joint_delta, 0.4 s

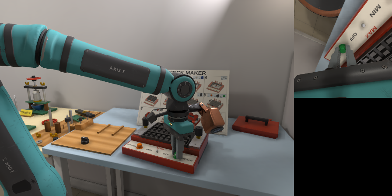R joints 66 -22 131 0 71 -5, 208 -324 42, 0 -1 -100, 87 50 0, 16. Camera -349 -310 368, 96 14 -24, 14 -99 -2

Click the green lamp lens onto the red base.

R501507518501477498484
